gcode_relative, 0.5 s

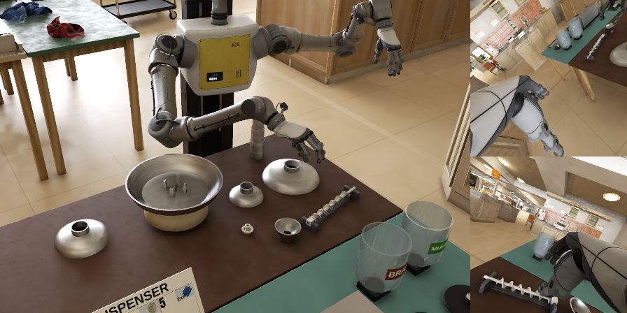R 745 83 186, 37 38 -85, 84 26 48, 49, tips 13 18 134, 25 84 135, 6 84 135, -10 43 72. L 386 576 293, 0 0 -100, -100 0 0, 104, tips 9 10 133, 25 -112 135, 7 -113 135, -11 -113 131. Base. Camera 1855 -613 1022, -78 30 -55, 35 94 2

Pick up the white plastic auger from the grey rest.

T1 G91 G1 X51.7 Y31.5 Z-77.9 A-11.2 B-3.2 C1.7 S50.0
T2 G91 G1 X0.1 Y0.3 Z-0.2
